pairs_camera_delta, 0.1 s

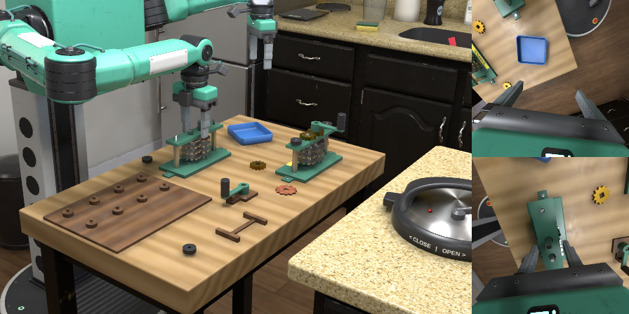R -103 -68 1685, -1 92 40, 79 25 -56, 52. L 70 -280 1898, -1 92 38, -31 -37 88, 110. Base. Camera 699, 1 -92 -40

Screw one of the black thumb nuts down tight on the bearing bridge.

R: position x=+1 y=-4 z=-2 | L: position x=+0 y=+0 z=+0 | base forward=+0 left=+0 turn_left=+0.0
